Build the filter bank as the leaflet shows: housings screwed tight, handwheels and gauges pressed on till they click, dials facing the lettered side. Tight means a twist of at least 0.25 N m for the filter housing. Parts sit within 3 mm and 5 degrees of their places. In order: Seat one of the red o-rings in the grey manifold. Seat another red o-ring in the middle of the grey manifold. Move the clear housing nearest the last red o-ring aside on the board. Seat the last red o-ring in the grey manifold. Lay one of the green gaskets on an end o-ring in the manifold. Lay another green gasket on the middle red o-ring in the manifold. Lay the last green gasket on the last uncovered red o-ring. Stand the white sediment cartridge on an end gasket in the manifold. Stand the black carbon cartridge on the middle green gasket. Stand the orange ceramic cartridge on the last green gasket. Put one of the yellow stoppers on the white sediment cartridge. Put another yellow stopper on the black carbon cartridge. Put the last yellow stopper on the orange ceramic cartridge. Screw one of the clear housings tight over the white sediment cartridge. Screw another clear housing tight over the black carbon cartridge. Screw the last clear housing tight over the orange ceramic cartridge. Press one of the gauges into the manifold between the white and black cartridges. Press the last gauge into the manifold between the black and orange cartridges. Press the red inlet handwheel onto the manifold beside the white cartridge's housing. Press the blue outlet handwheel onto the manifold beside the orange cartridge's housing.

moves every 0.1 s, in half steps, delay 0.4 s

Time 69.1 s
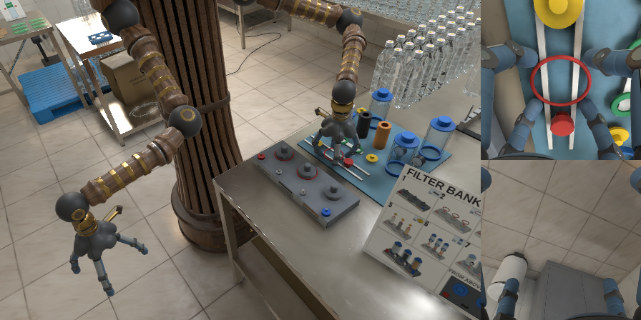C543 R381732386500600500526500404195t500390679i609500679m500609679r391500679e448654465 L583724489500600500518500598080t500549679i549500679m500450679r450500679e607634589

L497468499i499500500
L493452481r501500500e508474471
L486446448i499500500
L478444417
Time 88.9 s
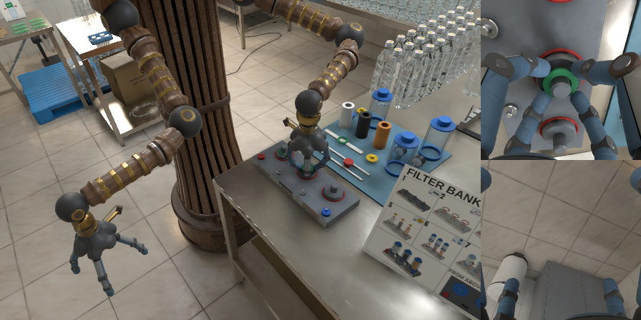C543 R380732386500600500526500404195t500390679i609500679m500609679r391500679e448655465 L551711461505600503516496599044t500531679i532501678m500468679r468500679e598633550

L582502588e535496608
L589524595500500504500i501499500r499500500e527510620
L588534594499500506500e518512621
L587538592e510510617
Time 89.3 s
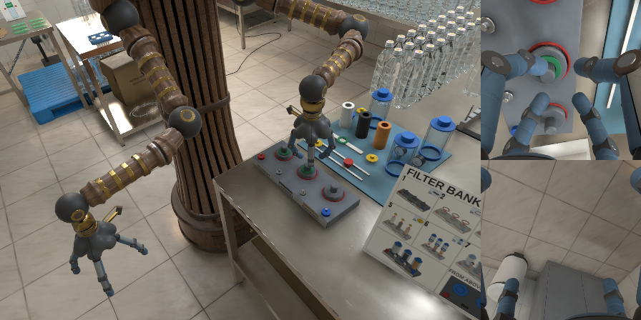C543 R380732386500600500526500404195t500390679i609500679m500609679r391500679e448655465 L556700466506600503517496598053t500536679i536501678m500464679r464500679e603627556

L584536591499498503500e502508612
L580536589499498503500e495508605
L575536580e493504590
L553534557500500500500e492506555
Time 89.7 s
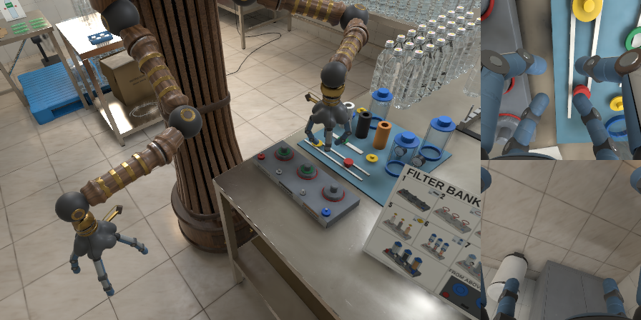C543 R381732386500600500526500404195t500390679i609500679m500609679r391500679e448655465 L575704486502600502518498598055t500537679i537500678m500463679r463500679e609627583

L527532531e493510523
L506520510
hold
hold
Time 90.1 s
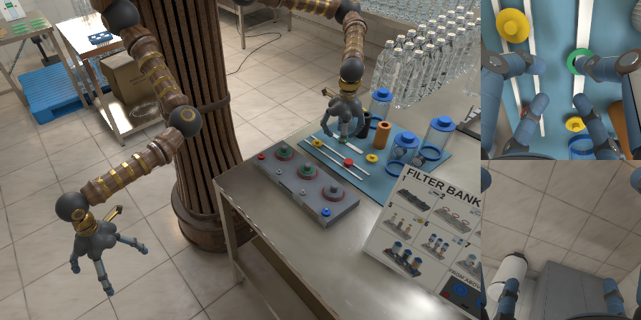C543 R380732386500600500526500404195t500390679i609500679m500609679r391500679e448655465 L593712505500600500517499599055t500537679i537500678m500463679r463500679e608629608

hold
L499502503
L498508501497500499500
L497514499
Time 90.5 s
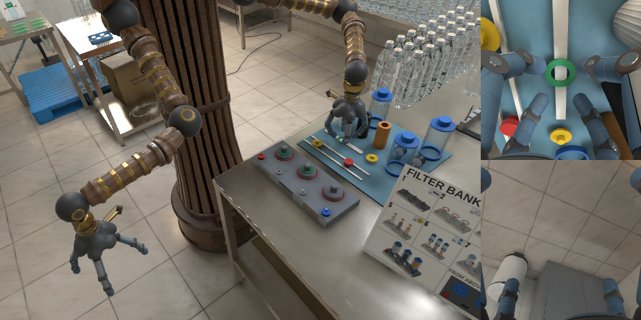C543 R380732386500600500526500404195t500390679i609500679m500609679r391500679e448655465 L597717509500600501517499599055t500537679i537500678m500463679r463500679e607630612

L497518499
L497520502
L497518502
hold
